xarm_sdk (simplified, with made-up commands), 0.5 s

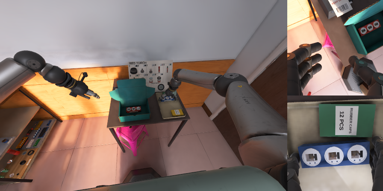R 695 -298 824, 20 2 -98, 5 -100 -1, 126, tips 0 -76 145, 23 74 147, 0 74 147, -23 75 146. L 594 265 1036, 29 -29 -91, -51 -85 10, 50, tips 0 35 145, 23 -33 147, 0 -33 147, -23 -33 147. Base. Camera 135 -8 1489, 68 -8 -73, -12 -99 0
right.set_servo_cartesian([694.6, -298.2, 824.0, -179.6, -11.5, 2.7])
right.set_gripper_position(850)
right.move_thumb(0.0, -75.6, 144.6)
right.move_index(23.0, 74.0, 147.0)
right.move_middle(0.0, 73.9, 146.8)
right.move_ring(-23.0, 74.5, 146.5)
left.set_servo_cartesian([594.3, 265.0, 1036.0, 173.5, -23.3, -28.3])
left.set_gripper_position(340)
left.move_thumb(0.0, 35.0, 145.1)
left.move_index(23.0, -33.1, 146.7)
left.move_middle(0.0, -33.1, 146.7)
left.move_ring(-23.0, -33.1, 146.7)
base.move(0.0, 0.0, 0.0)

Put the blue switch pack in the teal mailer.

right.set_servo_cartesian([693.9, -298.7, 822.3, -179.4, -11.5, 2.6])
right.set_gripper_position(802)
right.move_thumb(0.0, -67.9, 144.8)
right.move_index(23.0, 69.0, 147.0)
right.move_middle(0.0, 67.5, 146.0)
right.move_ring(-23.0, 67.0, 146.0)
left.set_servo_cartesian([594.4, 264.8, 1035.8, 173.5, -23.3, -28.3])
left.set_gripper_position(337)
left.move_thumb(0.0, 34.8, 145.2)
left.move_index(23.0, -32.9, 146.9)
left.move_middle(0.0, -32.9, 146.9)
left.move_ring(-23.0, -32.9, 146.9)
base.move(0.0, -0.1, 0.0)
